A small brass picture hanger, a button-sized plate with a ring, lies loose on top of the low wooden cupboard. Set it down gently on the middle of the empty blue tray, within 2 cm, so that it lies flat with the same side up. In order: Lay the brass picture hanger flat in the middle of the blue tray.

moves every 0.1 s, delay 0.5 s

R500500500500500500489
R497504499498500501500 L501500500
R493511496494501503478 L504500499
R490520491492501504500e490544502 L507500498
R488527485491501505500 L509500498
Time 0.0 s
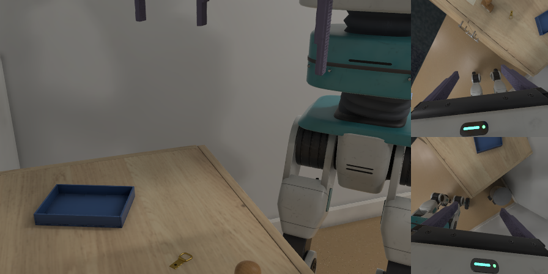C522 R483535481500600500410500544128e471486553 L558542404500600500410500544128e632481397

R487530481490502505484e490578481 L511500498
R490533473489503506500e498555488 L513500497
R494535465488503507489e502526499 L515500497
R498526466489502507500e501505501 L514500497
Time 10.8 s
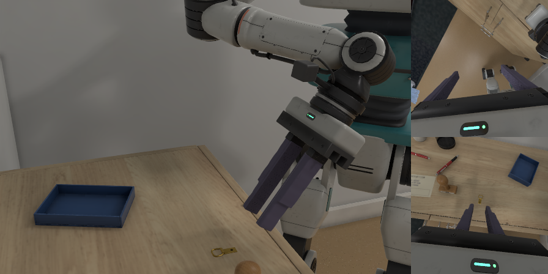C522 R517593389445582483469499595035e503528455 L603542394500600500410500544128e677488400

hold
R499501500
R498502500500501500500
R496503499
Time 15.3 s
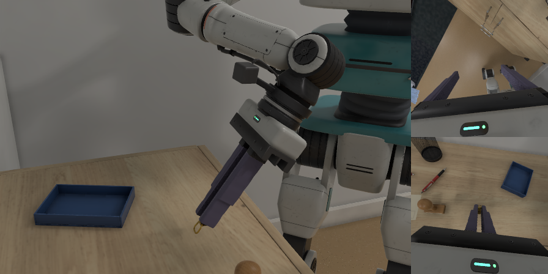C522 R495588392444582485474500597010e489523463 L603542394500600500410500544128e677488400

R449500521
R450505521
R452509521
R461514518
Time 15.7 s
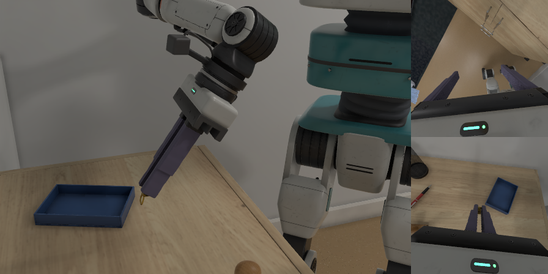C522 R473583401445582485473500596010e475518477 L603542394500600500410500544128e677488400

R473517513
R486516507
R495512503
hold
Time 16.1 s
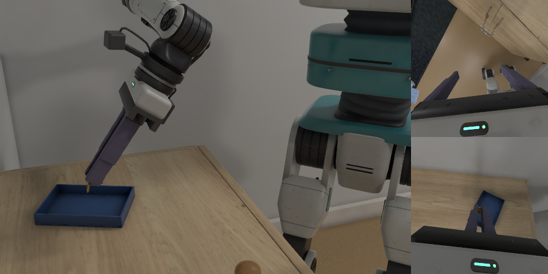C522 R451585410445582485474500596010e467518491 L603542394500600500410500544128e677488400

R500502501
hold
hold
R502505500
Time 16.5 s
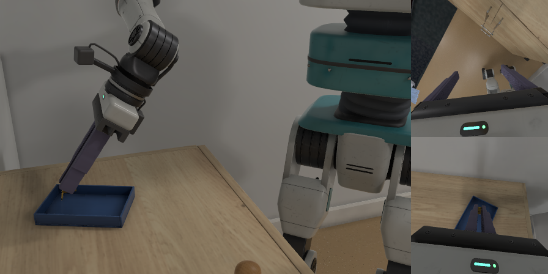C522 R443591414445582485474500596010e466520496 L603542394500600500410500544128e677488400

R505510500
R508511501
R511508502
R512507503
R512506503
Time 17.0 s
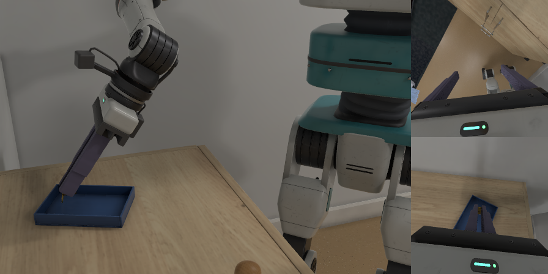C522 R443592414445582485474500596010e466520496 L603542394500600500410500544128e677488400

R510506502
R507506502
R504505502
R502504501
